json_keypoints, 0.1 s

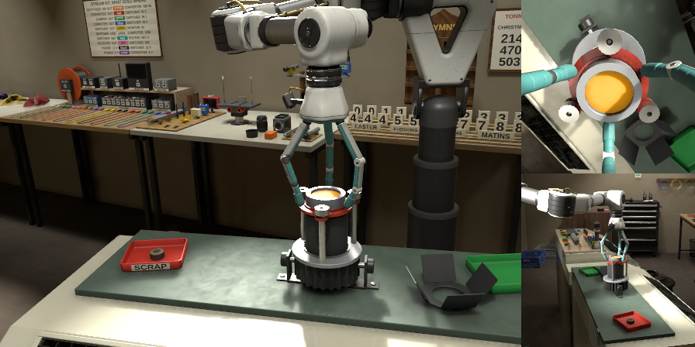R 549 -326 1035, 0 0 -100, -37 93 0, 82, tips 0 -47 199, 42 24 199, -41 24 199. Base. Camera 1385 -335 1364, -94 -12 -32, -11 99 -5
{"arm": {"points": [549.1, -325.6, 1155.0, 568.1, -373.1, 1035.0, 530.2, -278.1, 1035.0], "thumb": [0.0, -46.6, 198.9], "index": [42.0, 24.2, 199.3], "middle": [-40.8, 24.4, 199.1]}, "base": [0.0, 0.0, 0.000]}

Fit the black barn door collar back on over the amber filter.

{"arm": {"points": [550.9, -319.0, 1194.2, 575.7, -380.6, 1074.2, 526.5, -257.4, 1074.2], "thumb": [0.0, -64.2, 198.9], "index": [56.9, 32.9, 199.3], "middle": [-55.9, 32.4, 199.0]}, "base": [0.1, 0.0, 0.000]}
